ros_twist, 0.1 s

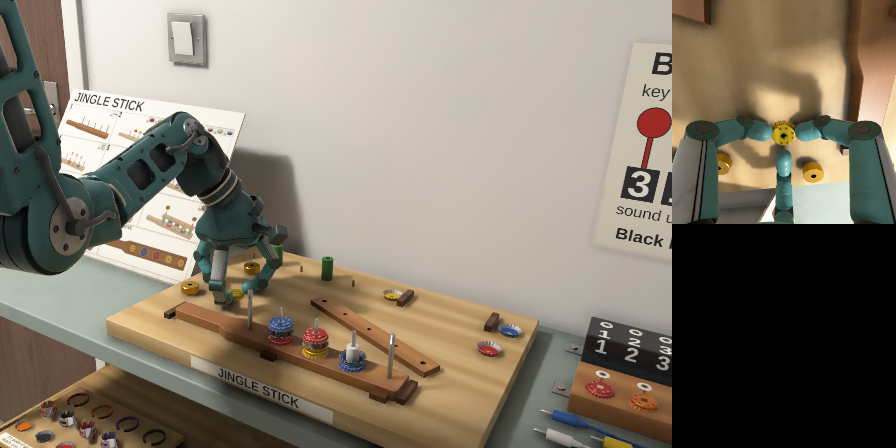R 469 49 25, 0 0 -100, -80 60 0, 30, tips 0 -24 136, 20 12 137, -20 12 137. Base. Camera -133 -460 414, 82 46 -33, 50 -86 5

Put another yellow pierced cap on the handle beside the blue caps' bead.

twist: {linear: {x: 0.010, y: 0.008, z: -0.002}, angular: {x: 0.00, y: 0.00, z: -0.07}}
gripper: {position: 0.030}
thumb: {thumb_x: 0.000, thumb_y: 0.000, thumb_z: 0.000}
index: {index_x: 0.000, index_y: 0.000, index_z: 0.000}
middle: {middle_x: 0.000, middle_y: 0.000, middle_z: 0.000}
cmd_vel: {linear: {x: 0.000, y: 0.000}, angular: {z: 0.00}}
